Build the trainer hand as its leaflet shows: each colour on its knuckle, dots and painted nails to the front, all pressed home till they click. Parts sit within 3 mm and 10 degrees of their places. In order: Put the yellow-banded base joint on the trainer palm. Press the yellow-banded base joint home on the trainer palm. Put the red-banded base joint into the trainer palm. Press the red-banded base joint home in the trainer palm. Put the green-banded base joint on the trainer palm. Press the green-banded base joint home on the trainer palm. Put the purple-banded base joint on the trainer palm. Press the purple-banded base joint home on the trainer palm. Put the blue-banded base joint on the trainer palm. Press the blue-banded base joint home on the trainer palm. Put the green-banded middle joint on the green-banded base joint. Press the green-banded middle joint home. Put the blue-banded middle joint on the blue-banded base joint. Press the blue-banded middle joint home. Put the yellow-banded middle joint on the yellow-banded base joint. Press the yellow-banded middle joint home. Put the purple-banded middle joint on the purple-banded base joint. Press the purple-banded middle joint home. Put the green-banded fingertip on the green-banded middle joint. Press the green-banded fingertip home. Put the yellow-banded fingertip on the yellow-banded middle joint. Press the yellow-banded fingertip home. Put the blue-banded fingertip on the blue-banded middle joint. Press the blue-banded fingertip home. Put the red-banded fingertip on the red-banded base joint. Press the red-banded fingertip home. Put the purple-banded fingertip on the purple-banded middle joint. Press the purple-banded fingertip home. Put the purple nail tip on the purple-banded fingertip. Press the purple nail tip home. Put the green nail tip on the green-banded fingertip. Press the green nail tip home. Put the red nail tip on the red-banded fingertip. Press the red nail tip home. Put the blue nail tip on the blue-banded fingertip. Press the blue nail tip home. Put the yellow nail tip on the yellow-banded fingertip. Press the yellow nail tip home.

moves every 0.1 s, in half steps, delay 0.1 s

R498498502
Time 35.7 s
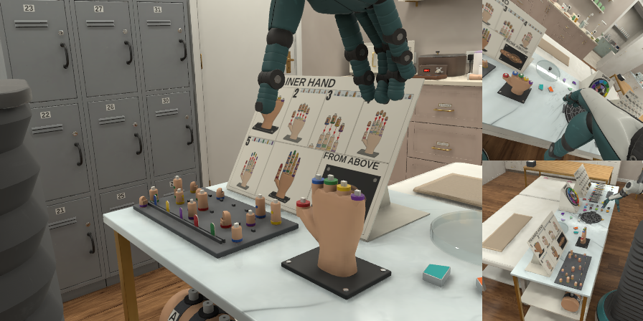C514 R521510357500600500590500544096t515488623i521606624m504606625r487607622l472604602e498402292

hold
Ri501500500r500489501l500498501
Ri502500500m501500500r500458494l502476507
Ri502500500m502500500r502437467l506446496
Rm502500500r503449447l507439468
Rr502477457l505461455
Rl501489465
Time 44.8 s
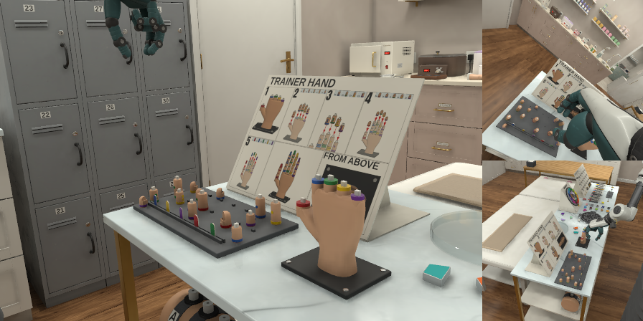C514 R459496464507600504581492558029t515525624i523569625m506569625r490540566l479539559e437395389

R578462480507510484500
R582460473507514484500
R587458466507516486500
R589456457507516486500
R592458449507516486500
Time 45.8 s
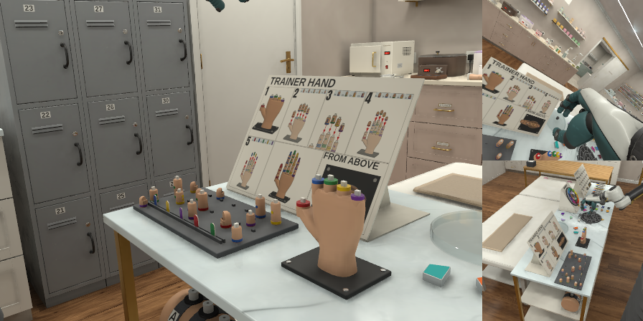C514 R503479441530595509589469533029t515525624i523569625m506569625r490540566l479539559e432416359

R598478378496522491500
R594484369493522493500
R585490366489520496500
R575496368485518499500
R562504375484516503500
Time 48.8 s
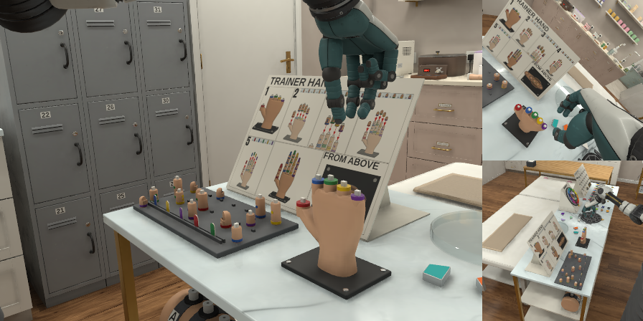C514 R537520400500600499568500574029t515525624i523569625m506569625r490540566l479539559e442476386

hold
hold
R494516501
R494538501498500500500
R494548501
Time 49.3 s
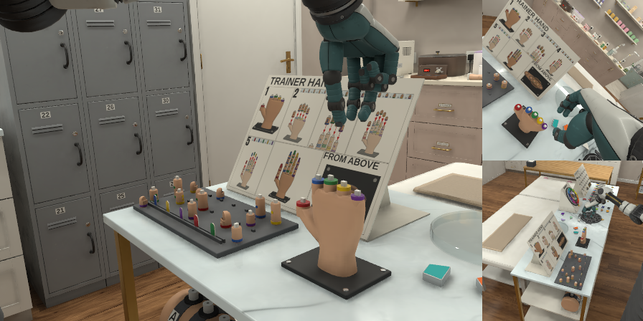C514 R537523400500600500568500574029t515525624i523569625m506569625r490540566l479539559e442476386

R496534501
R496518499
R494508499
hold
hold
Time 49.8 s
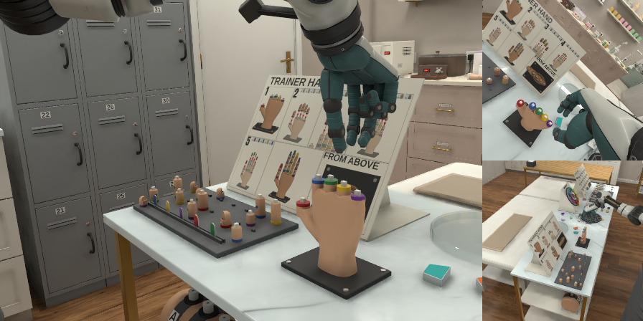C514 R537530400500600500568500574029t515525624i523569625m506569625r490540566l479539559e443476389

hold
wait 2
R492494502
hold
R492494500
hold
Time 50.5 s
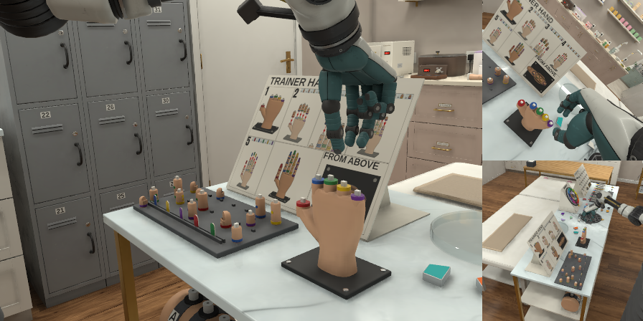C514 R537530400500600500568501574029t515525624i523569625m506569625r490540566l479539559e442477388

hold
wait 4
R481496516500496500500
R466500535500490500500
R448512555500480500500
R440520567502474500500
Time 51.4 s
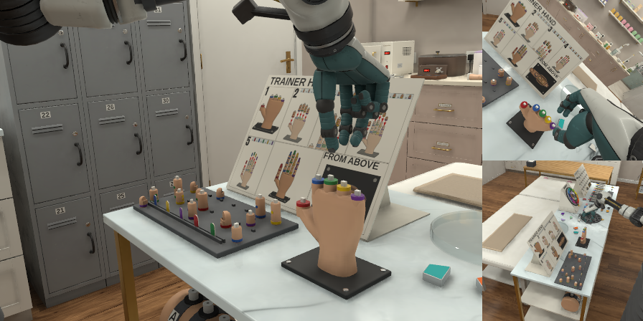C514 R534530403500600499566501576029t515525624i523569625m506569625r490540566l479539559e440480386

R430532577502468500500
R427536582500464500500
R426540586500462500500
R426538588500464500500
R426540586502464500500
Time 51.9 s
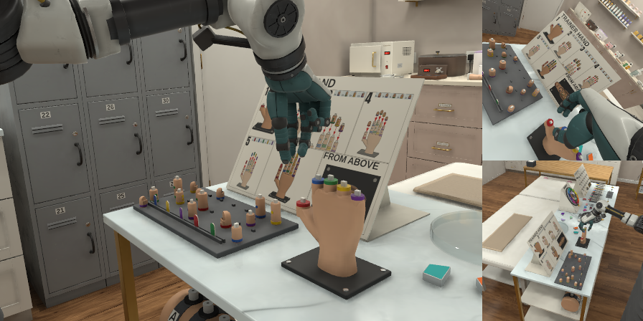C514 R518538421500600499543500590029t515525624i523569625m506569625r490540566l479539559e432491383

R426538586502464500500
R425540584500464502500
R429538584500464502500
R437538574500468500500
R449532561502474500500
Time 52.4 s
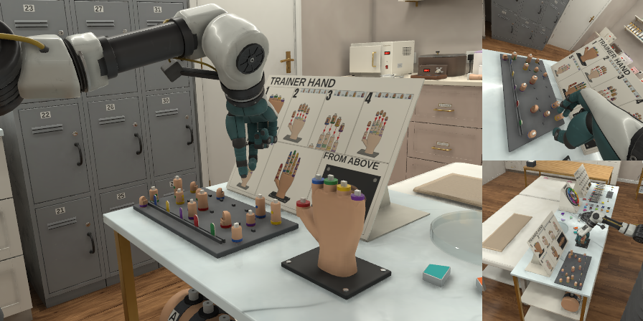C514 R501549442500600500514500599029t515525624i523569625m506569625r490540566l479539559e425501392

R463526540500484500500
R475520526500490500500
R486512513
hold
R496500503
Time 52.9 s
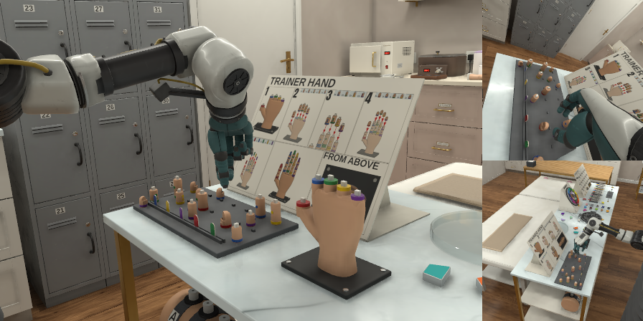C514 R493556452500600500500500600029t515525624i523569625m506569625r490540566l479539559e422506399

hold
hold
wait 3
R500496498
hold
R500496500
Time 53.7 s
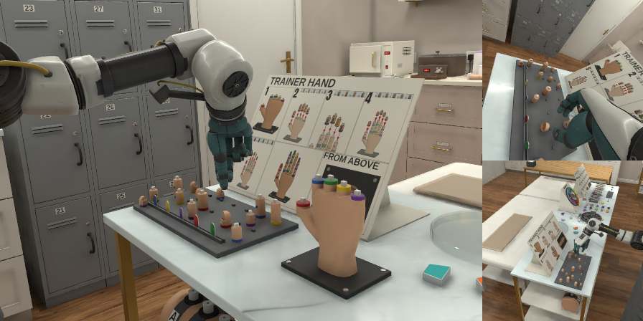C514 R493556452500600500501500600029t515525624i523569625m506569625r490540566l479539559e421506399

hold
hold
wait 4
R508494500500508500500t501503500i500498500m500499500
R518492500500518500500t501512498i500494499m500495499r500500498l500500498
R527494501500534500500t501505499i500497499m500498499r500500499l501500500
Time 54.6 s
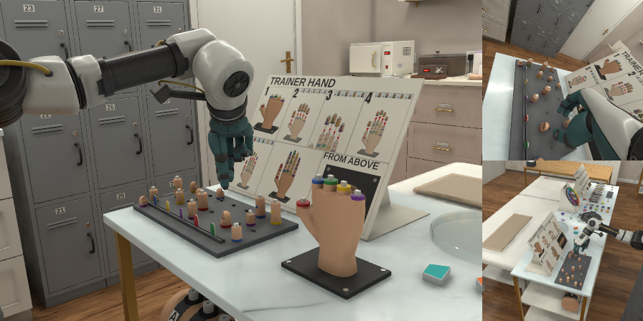C514 R494556452500600500502500600028t515525624i523569625m506569625r490540566l479539559e422505400

R527498501500546500500t501512497i499493498m500494498r500500498l500500498
R527502503500558500500t499495501i500502501m500501501r500500501l500500501
R529504500500562500500
R529504502500564498500t499492502
R531504502500566498500
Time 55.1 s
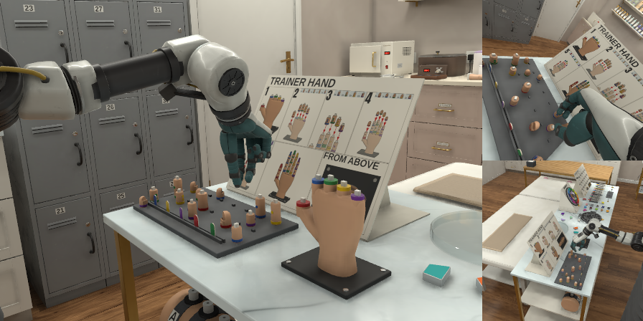C514 R501556452499600500541500591019t515531623i523565625m506566625r490540566l478539559e419507400

R531506504500568498500
R531508502498566500500
R529508502498566500500
R529508502498564498500
R525508503500556498500
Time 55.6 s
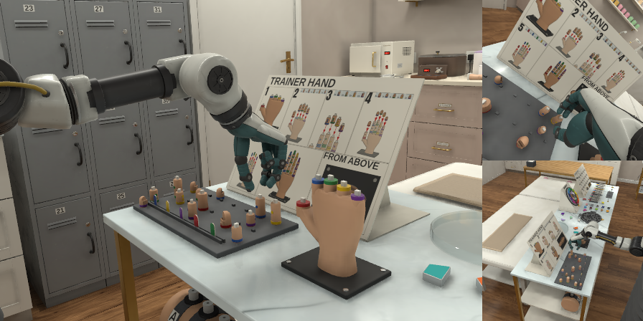C514 R509559452499600500583501556024t515528624i523566626m506567625r490540566l478539559e416510409

R521508502500548498500
R516508501500530498500
R512510500498516498500
R508508500
R504504501500502500500
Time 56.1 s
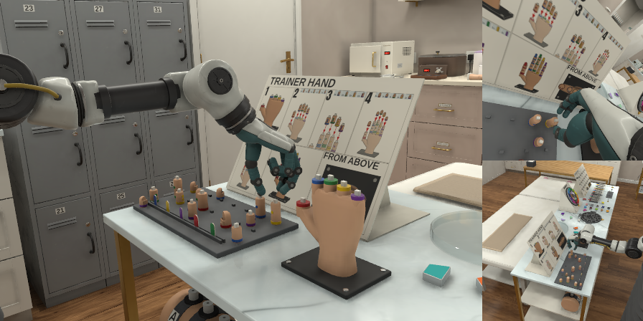C514 R515562453500600500597500525024t515528624i523566626m506567625r490540566l478539559e416510417

R500500500
hold
hold
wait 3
R496506501500494500500
R496516503500488498500
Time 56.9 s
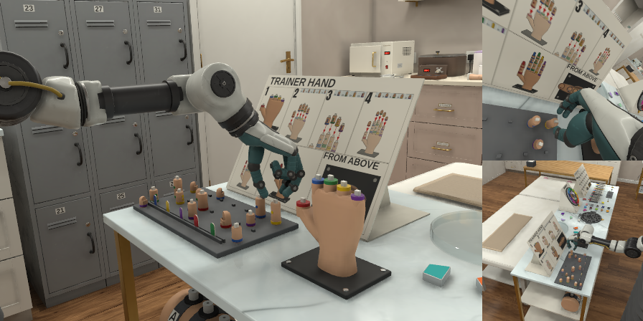C514 R516563453500600500597500524024t515528624i523566626m506567625r490540566l478539559e417509418

R498526502498484498500
R498528502498486498500
R498526500500490500500
R496522501
R498514498
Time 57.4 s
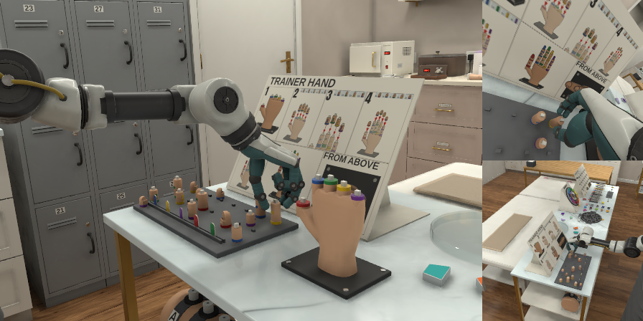C514 R516569453500600499594500534024t515528624i523566626m506567625r490540566l478539559e418508419

R496508501
R496502501
hold
hold
Rt500505500i500494500m500495500
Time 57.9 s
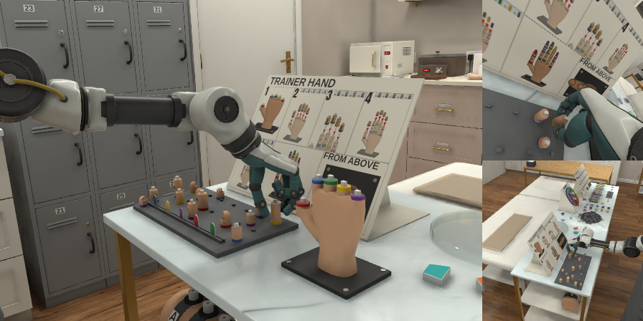C514 R515572453500600500594500535024t515528624i523566626m506567625r490540566l478539559e418508419

hold
Rt500505500i500494500m500495500
Rt500504500i500494500m500495500
R498496500t500499500i500494500m500495500
Rt501503499i500498499m500499499
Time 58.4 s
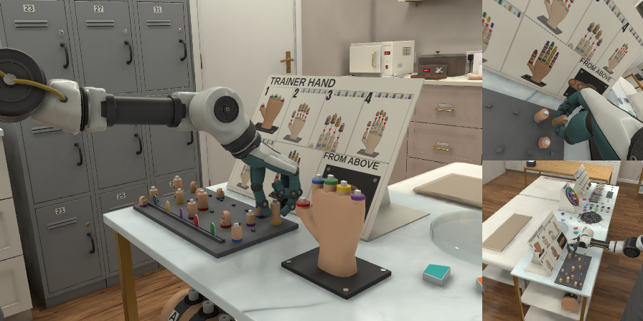C514 R516572453500600500594500535013t515532625i524559626m506561626r490540566l478539559e418508419

Rt501509497i499497498m500498498r500500498l501500499
Rt502516495i499496497m500496497r500500497l501500497
Ri499494498m500495498
Rt501513496i499493498m500494498r500500497l501500497
Rr500500497l501501498
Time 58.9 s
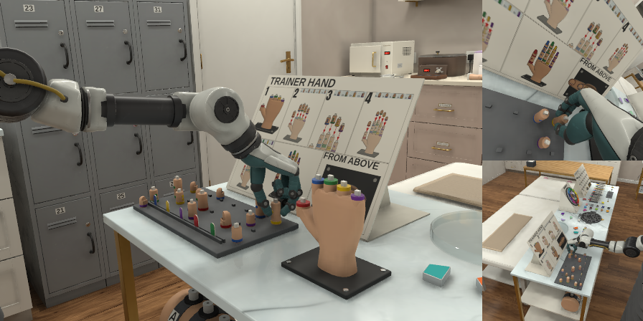C514 R516572453500600500594500535011t515534624i524559625m506561625r490540563l479539557e418508419

R498488500i498492497l501501498
R498480500r500500497l500500498
R498468500
R496462499i499493498m500494497r500501497l500500498
R496456499
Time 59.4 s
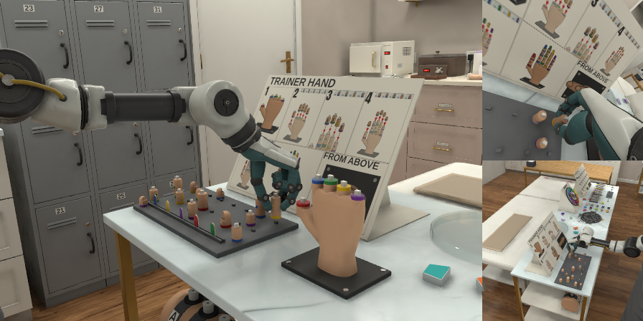C514 R516568453500600500594500535010t515534624i524559625m506560625r490540559l479539554e418508418

R496458501
R498468502r500501498l500501499
hold
R498494500
Rr499501499l500501499
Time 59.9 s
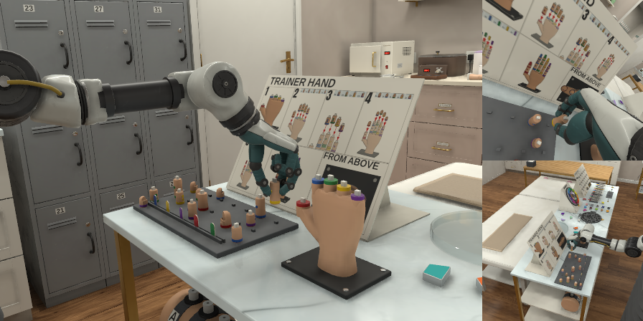C514 R515562453500600500594500535010t515534624i524558626m506560625r490542556l478541552e418509416

hold
R501486494
R506470480
R515450462500498500500
R521438443500496500500
R528428429500494500500
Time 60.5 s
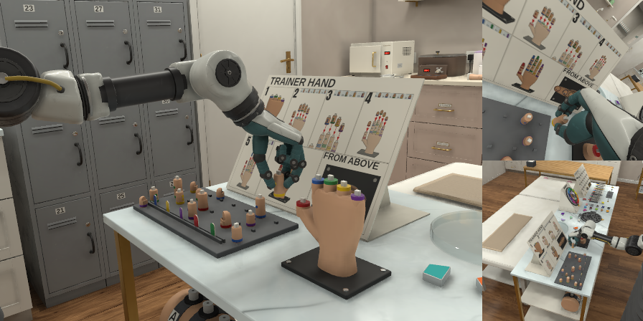C514 R518556448500600500594500535010t515534624i524558626m506560625r490542556l478542551e419508413

R532424418500494502500
R536420413500494502500
R535422411
R539426409500496500500
R538434407500494502500
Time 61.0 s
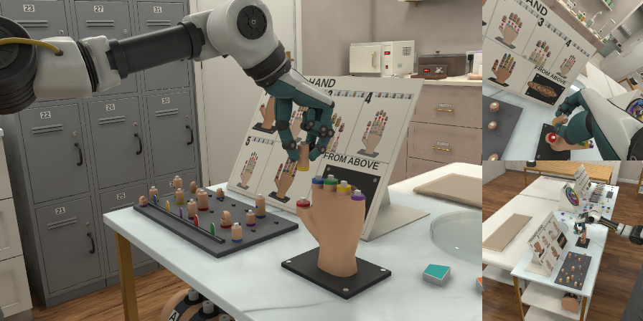C514 R527539428499600500592501539010t515534624i524558626m506560625r490542556l478542551e427500397

R539448409
R534468416500496500500
R525492434
R517504454500498500500
R507508476
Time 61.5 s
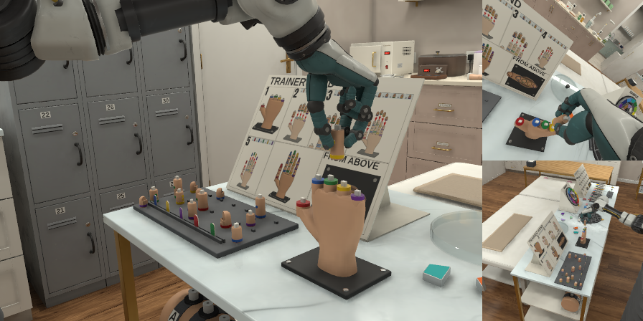C514 R535531408499600500590501543010t515534624i524558626m506560625r490542556l478542551e435489387

R502506489
R497502496500500498500
hold
hold
hold
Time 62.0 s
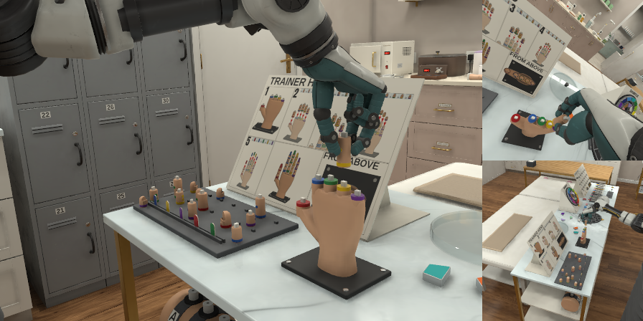C514 R536533405499600500590501543010t515534624i524558626m506560625r490542556l478542551e436488387

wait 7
R495502503
R495508503502502502500
R495512503504504501500
R496510501
R496510501502502500500
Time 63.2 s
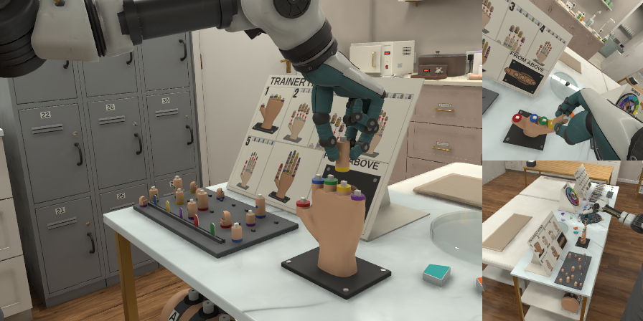C514 R536535406498600501591501542010t515534624i524558626m506560625r490542556l478542551e435488387

R496510501
R496506503
R496504501
R498502500t502512496i498492497r500501500
R496504501
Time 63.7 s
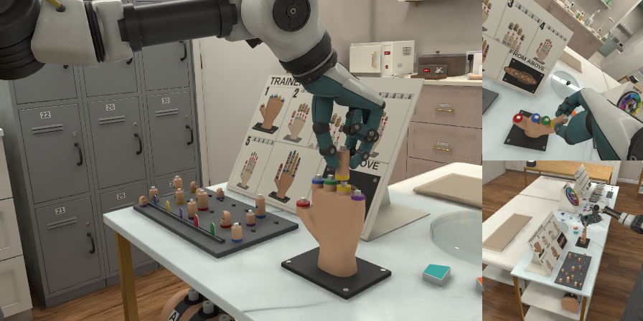C514 R536538406498600502591501541010t515534624i524558626m506560625r490542556l478542551e435489388

R496504501
R496504501
hold
hold
hold
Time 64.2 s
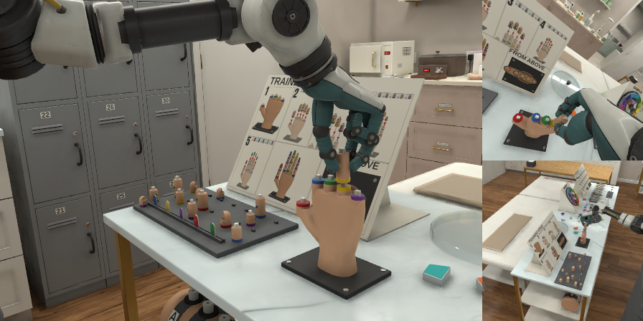C514 R536539406499600502591500541010t516533624i524558625m506560624r490543556l478542551e435489389

Rt500507498i499497499m500498499
Rt500501500i500500501m500499500
Rt500498500i500502500m500502500
Rt500496500i500504500m500504500
Rt500496500i500504499m500504500
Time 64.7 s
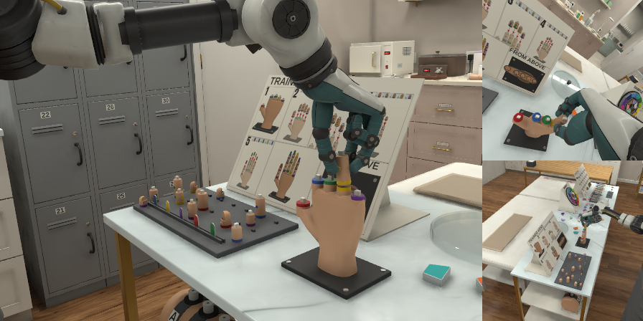C514 R536540406498600502591501541014t515531624i524560626m506561624r490543556l478542551e435489389

hold
Ri500504500r500498503l500499504
Rm500501500r500497504l500499503
R496488499m500501501r500499505l501498506
R496476499t500499500m500501501r500499503l501499503
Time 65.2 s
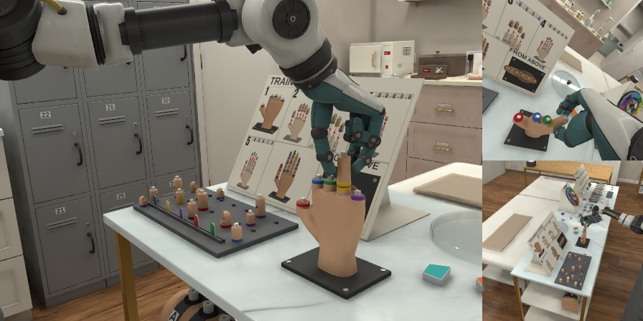C514 R536540406498600502591501541022t515528624i524565625m506565624r490541559l478541554e435489389

R496464501l500500503
R496454503500500498500r500500502l500500502
R501456504498500498500r500500502
R512460508r500500502
R521474512498500498500r500500502l501500501
